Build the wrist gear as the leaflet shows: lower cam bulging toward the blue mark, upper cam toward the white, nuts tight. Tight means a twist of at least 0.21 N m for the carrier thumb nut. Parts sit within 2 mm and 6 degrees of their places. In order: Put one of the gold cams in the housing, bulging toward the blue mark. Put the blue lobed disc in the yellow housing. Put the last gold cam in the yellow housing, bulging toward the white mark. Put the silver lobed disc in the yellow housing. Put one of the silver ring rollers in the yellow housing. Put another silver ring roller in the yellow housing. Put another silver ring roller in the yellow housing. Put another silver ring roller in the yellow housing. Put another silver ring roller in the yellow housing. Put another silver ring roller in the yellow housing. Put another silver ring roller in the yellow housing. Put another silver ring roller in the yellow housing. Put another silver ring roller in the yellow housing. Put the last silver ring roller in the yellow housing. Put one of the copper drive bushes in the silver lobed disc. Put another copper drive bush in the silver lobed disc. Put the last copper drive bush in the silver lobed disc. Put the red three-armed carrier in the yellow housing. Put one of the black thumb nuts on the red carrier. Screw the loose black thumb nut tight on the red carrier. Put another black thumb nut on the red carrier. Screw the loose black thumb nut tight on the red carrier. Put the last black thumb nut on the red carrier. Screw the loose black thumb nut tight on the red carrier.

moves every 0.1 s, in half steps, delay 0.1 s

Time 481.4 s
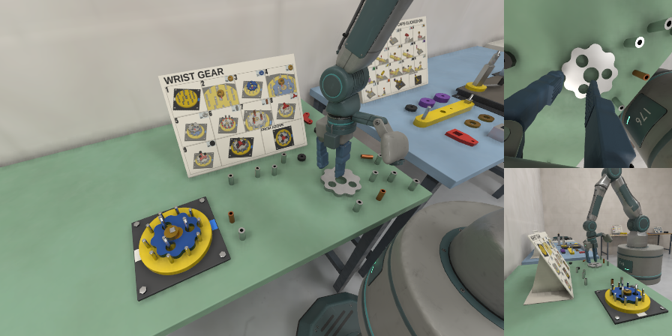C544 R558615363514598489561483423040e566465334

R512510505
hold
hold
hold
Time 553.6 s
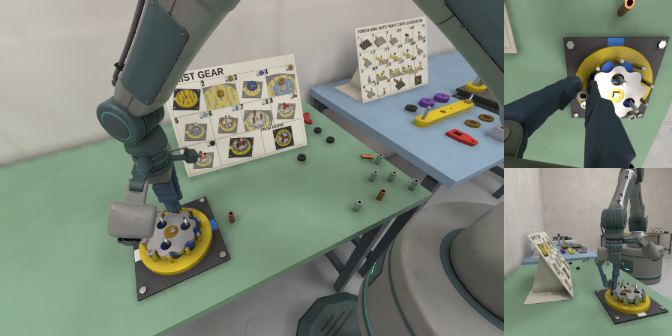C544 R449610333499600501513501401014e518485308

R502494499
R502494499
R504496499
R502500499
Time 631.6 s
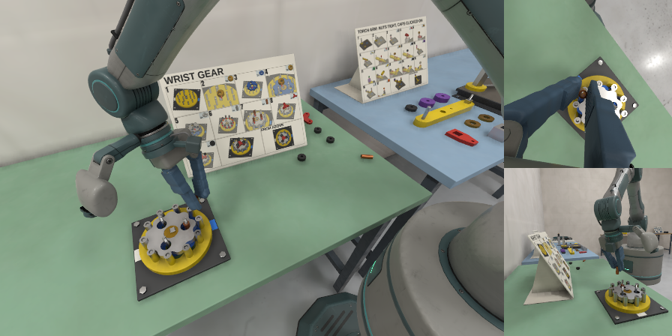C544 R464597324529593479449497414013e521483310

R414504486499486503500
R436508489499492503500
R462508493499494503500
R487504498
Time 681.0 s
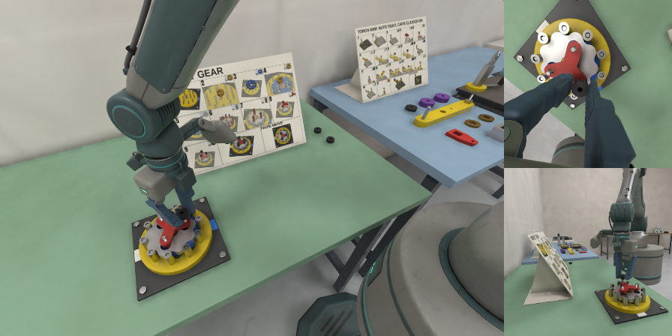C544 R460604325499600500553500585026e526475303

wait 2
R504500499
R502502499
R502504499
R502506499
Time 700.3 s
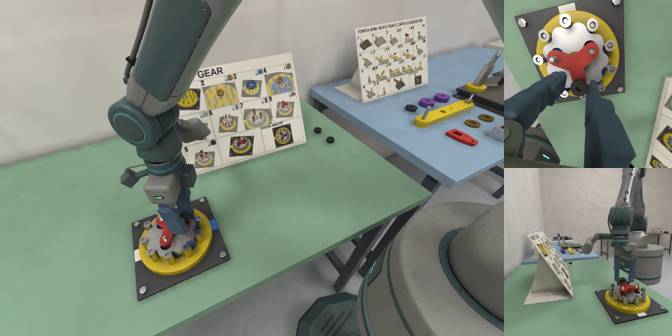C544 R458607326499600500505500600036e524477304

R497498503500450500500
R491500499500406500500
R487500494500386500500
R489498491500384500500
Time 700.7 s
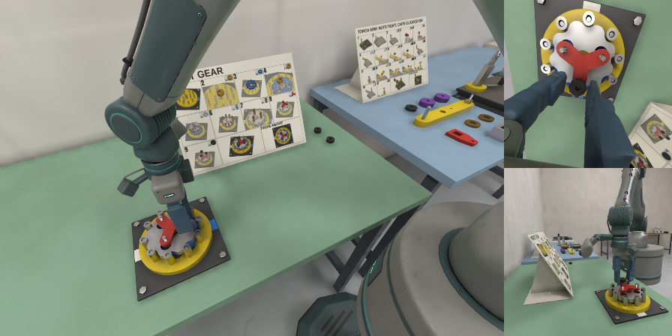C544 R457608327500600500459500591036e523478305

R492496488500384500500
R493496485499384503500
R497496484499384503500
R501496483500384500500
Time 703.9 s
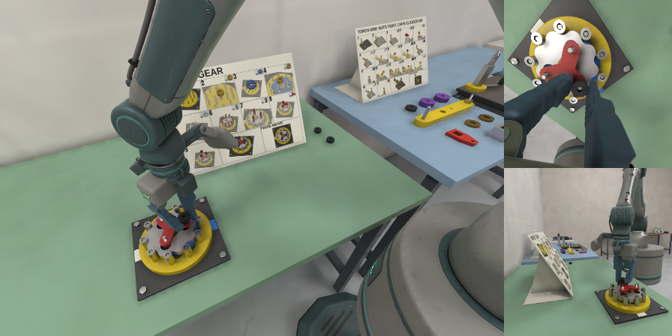C544 R460608325500600501559500581026e525477304

R511496488498614501500
R508496487498618501500
R504496486498616501500
R502496487498616501500
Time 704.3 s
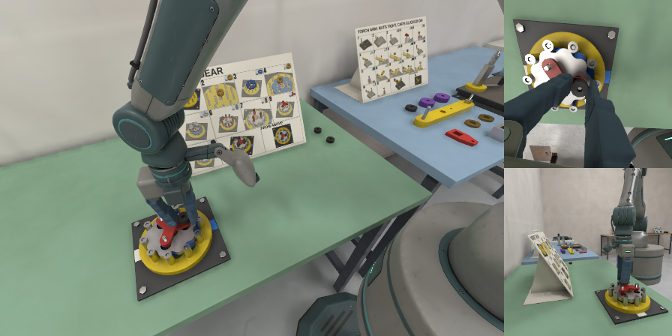C544 R461608323500600501600500509026e525476303

R498496488499616503500
R496496489499616503500
R493496490499616503500
R491496492501616502500
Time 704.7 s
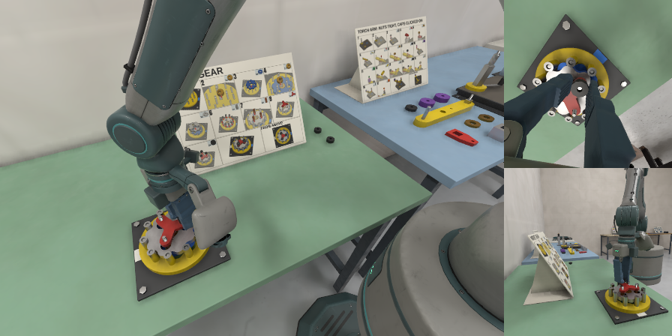C544 R460608320500600500570500429026e525476301

R490496495501616502500
R489496499501616502500
R488496502501616502500
R489496506501616502500
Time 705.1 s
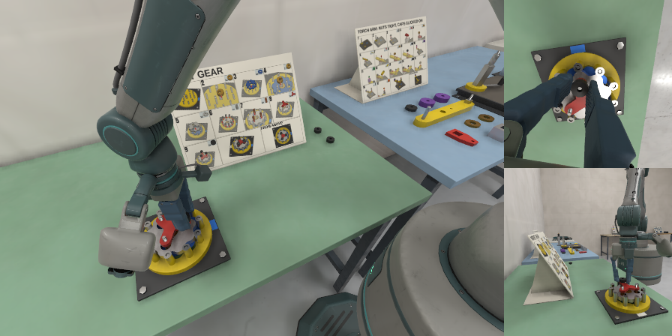C544 R458608319500600500489500401026e523477301

R490496507501616502500
R493496511503616501500
R495496512503616501500
R498496513503616501500
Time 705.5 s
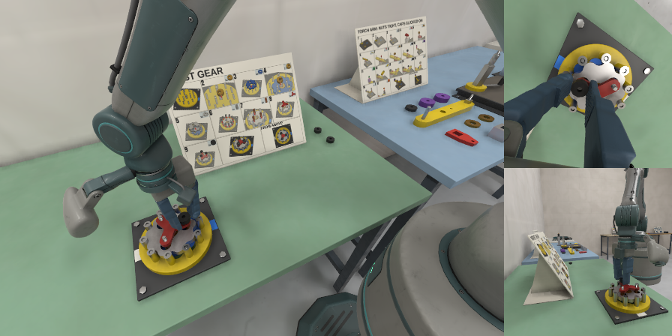C544 R455608321500600499416499446026e522479302

R500496515502616499500
R503496516502616499500
R507496515502616499500
R511496513502616499500
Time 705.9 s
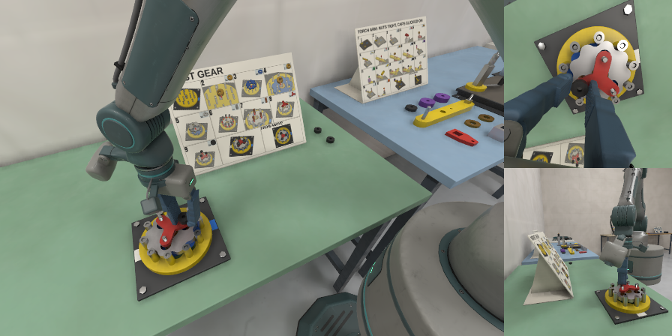C544 R455608324499600499405499532026e522479303

R512496511501616497500
R514496510501616497500
R517494507501616497500
R516494503499608498500
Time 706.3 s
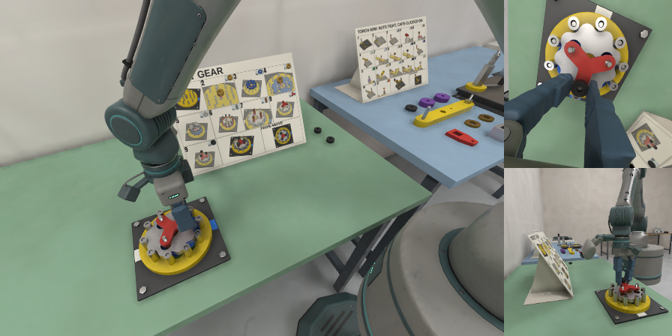C544 R457608326498600500465499594026e523478304

R511494503499566498500
R506494500499522498500
hold
hold
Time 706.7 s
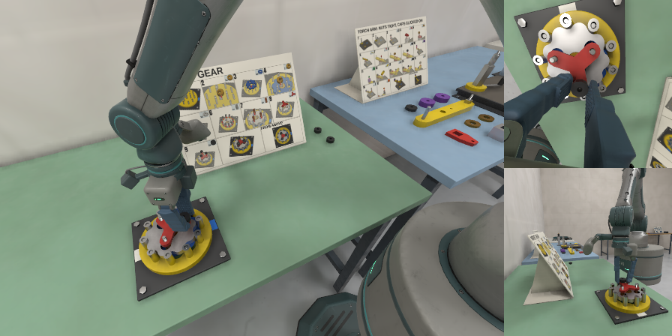C544 R458608326499600500505500600026e524478304

R504494501500500500515
R504494501500500500509
hold
hold
R502498499
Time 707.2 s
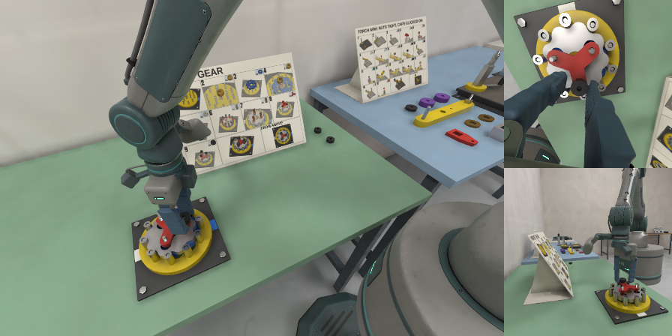C544 R458608326499600500505500600036e524477304

R501498502
R502498506500492500500
R497498503500452500500
R491498499500410500500
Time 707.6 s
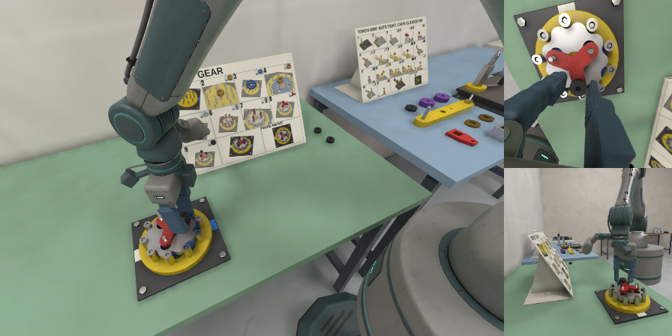C544 R458608327499600500503500600036e524478305

R487498494500392500500
R489498491500388500500
R492496488500388500500
R494496487498388501500
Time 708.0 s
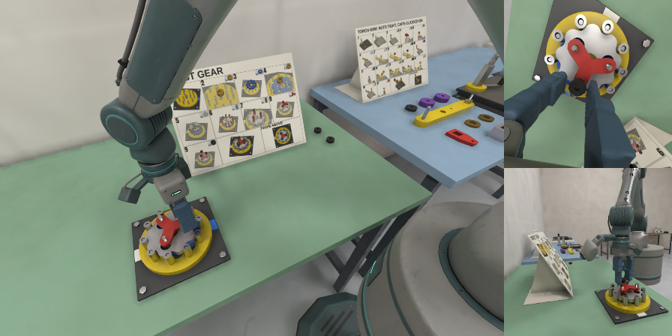C544 R455608326500600500433500575036e522479304

R495496485499388503500
R500498485499388503500
R503496484500388500500
R507496483500390500500
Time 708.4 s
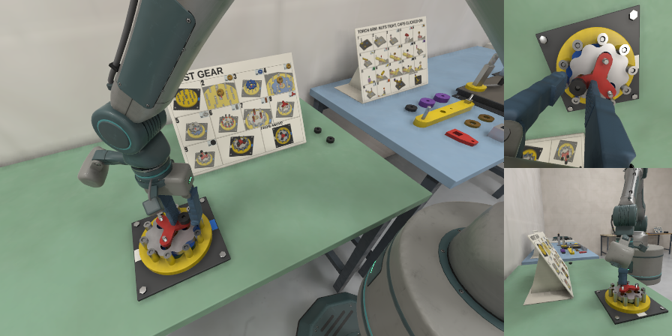C544 R454608323499600500400499499036e522479302

R510496484498390501500
R513498488498388501500
R516498491500388500500
R518498492500388500500
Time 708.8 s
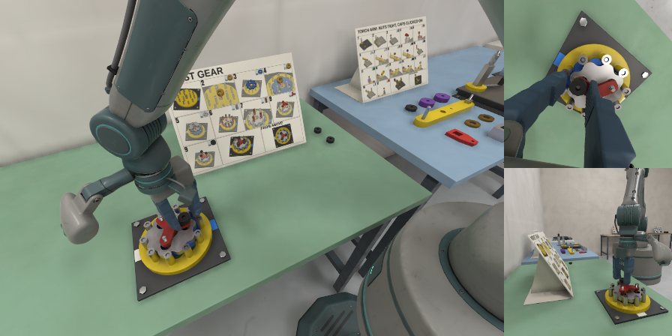C544 R455608320499600500435500424036e522478301

R520496496500388500500
R519496500500390500500
R518498503499390498500
R516498505499396498500
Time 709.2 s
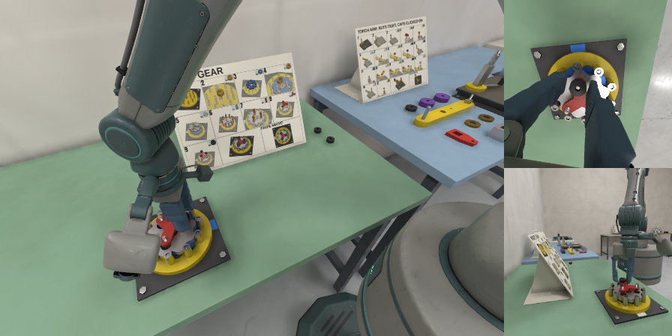C544 R459608319499600500515501401036e524476300

R512498505500436500500
R507496502500478500500
hold
hold
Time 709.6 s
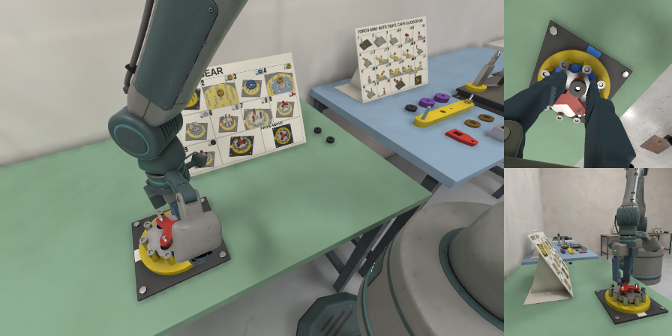C544 R461608320499600500561501421036e525475301

R501498502500502500482
R499498503
R499498503500500500500
R501498502500506500500
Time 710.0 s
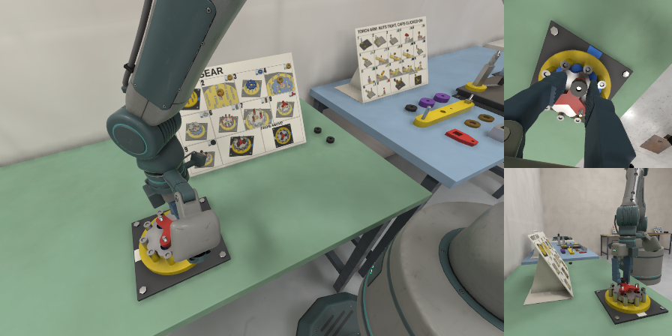C544 R460608320499600500560500420033e525476301

R497496499500546500500
R492496496503588501500
R491496497503606501500
R489496499501608502500
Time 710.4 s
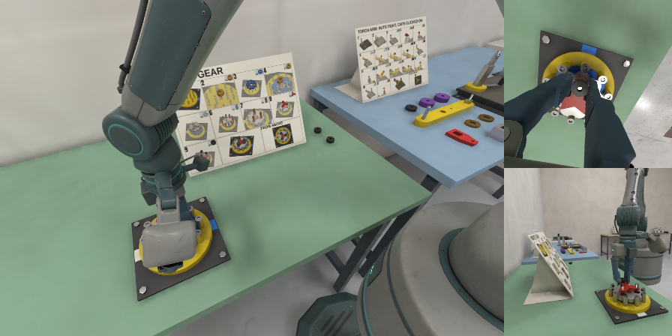C544 R459608319500600500530500405026e524476301

R490496503501608502500
R491496505501608502500
R492496509501608502500
R493496511503608501500
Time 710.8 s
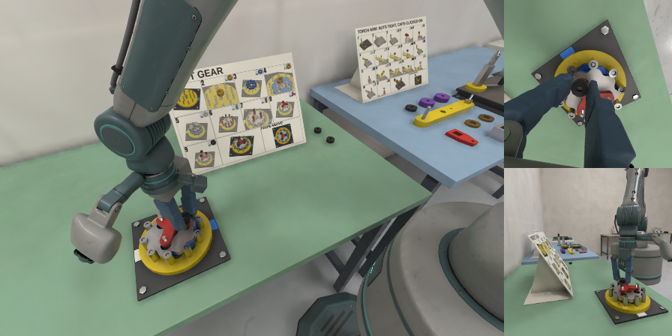C544 R456608320500600499450499413026e523478301

R495496512503608501500
R498496513502608499500
R500496515502608499500
R502496514502600499500
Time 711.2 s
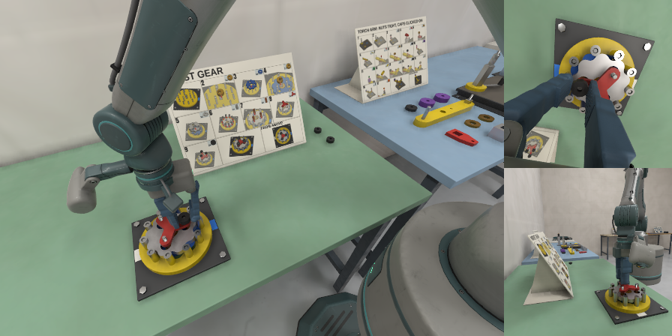C544 R455608322499600499402499478026e522479302

R505496509502562499500
R504496505502522499500
hold
hold
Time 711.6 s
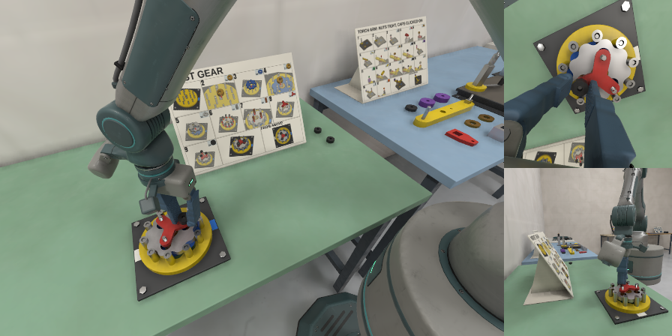C544 R455608324499600500403499525026e522479303

R506496504500540500500
R506496506500572500500
R506496504499554498500
hold
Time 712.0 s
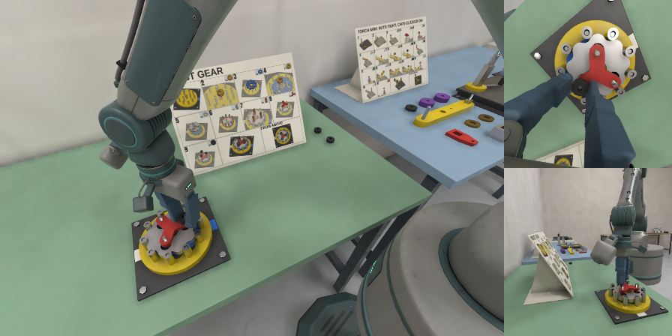C544 R455608325499600500413499550026e523479304

hold
R503496501500502500500
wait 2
R504496501500522500500
R509496501500544500500
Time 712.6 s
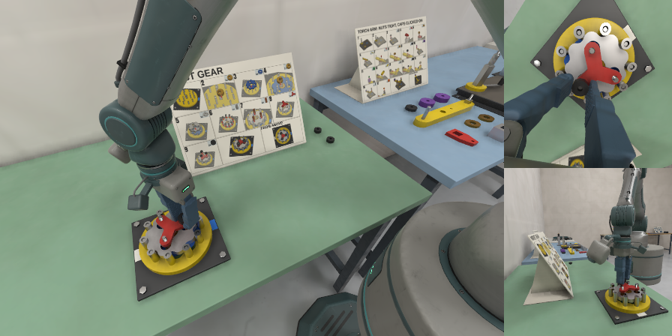C544 R455608325499600500418499557026e523479304

R511496501500570500500
R513496502499592498500
R515496501499602498500
R516496499499596498500
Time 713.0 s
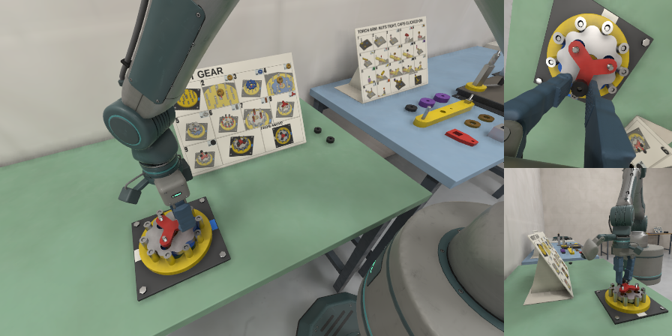C544 R456608326498600500453499588027e523478304

R512498498499560498500
hold
R505498496499506498500
hold
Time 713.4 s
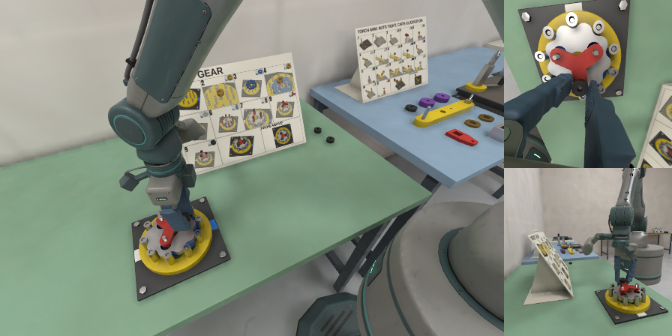C544 R458608326499600501496499600026e524477304

hold
R503498497497502499514
R503498497497502499510
hold
